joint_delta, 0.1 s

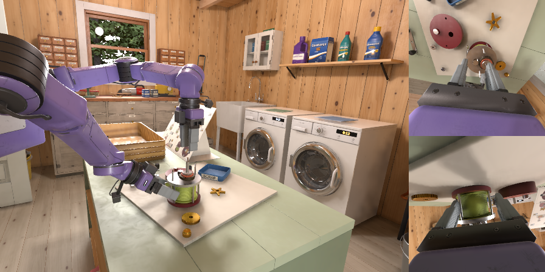R joints 100 -14 49 89 10 52 -76, 492 203 52, 66 50 -56, -60 80 0, 80. L joints 111 49 69 92 72 102 49, 547 256 187, 0 1 -100, 65 -76 0, 42. Torso joints 684. Base. Camera 651 -467 394, -7 97 -23, 100 8 4

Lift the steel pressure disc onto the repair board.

R499500500499499500501491 L482444519487509491548500 B500500500
